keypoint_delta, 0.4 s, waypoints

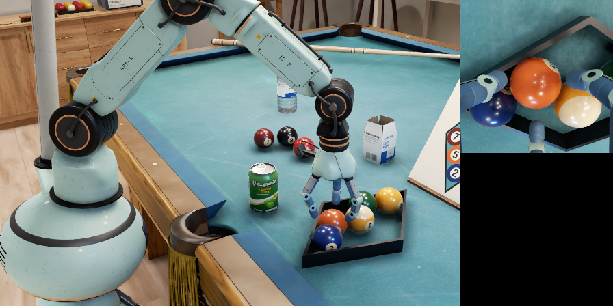R 192 594 952, 1 100 -1, 98 -1 20, 68, tips 0 -42 147, 37 21 147, -36 21 147. Base. Camera 664, -2 42 91, 100 6 0

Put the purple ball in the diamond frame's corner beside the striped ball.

R513443551487500502512500505t500494500i505503500m494503500
